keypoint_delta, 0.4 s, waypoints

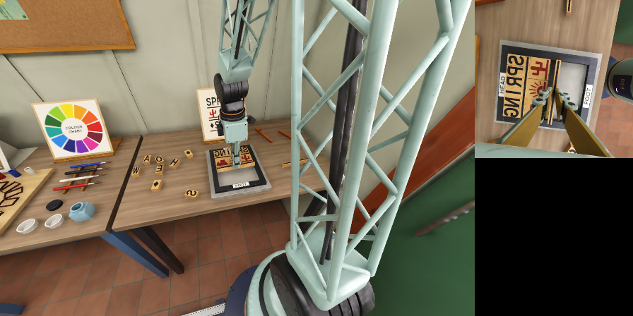R -8 513 518, 4 100 1, 22 0 -98, 11. Base. Head -29 43. Camera 584, 0 68 73, 100 0 0

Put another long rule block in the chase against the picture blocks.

R504504502496500487491499507 B500500500 E501500
